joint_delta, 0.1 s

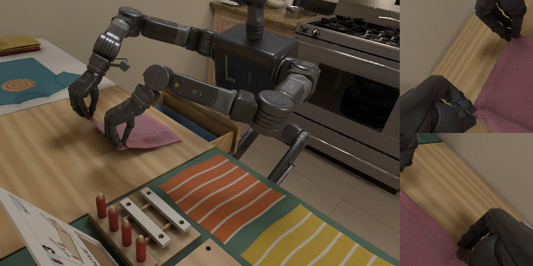R joints 119 41 -104 89 -104 59 -133, 653 -192 220, 1 0 -100, 99 13 1, 0, tips 15 37 124, 21 50 125, 5 49 126, -12 47 122, -28 49 109. L joints 104 18 -81 78 67 -67 31, 654 -7 221, 6 3 -100, -86 51 -3, 0, tips 15 -37 125, 22 -52 126, 4 -51 126, -13 -47 122, -28 -49 109. Torso joints 145. Base. Camera 1048 650 739, -63 -56 -54, -70 70 9

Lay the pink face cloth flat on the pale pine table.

R464468493432501466471500t504536482i498480490m500490494r500500500l500501500 L474474494431491536466500t504464481i496522489m500510494r500499500l500499500 B500500500
